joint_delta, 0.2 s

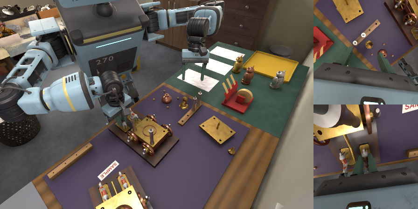R joints 116 34 -90 116 85 -89 64, 437 -115 835, 0 0 -100, 31 -95 0, 14. L joints 134 62 -92 124 -86 81 -154, 464 242 944, 21 -15 -97, -59 -80 0, 72. Torso joints 346. Base. Camera 929 -213 1399, -62 35 -70, 52 86 -3

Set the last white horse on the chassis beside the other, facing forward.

R498502502501499504499486 B500500500
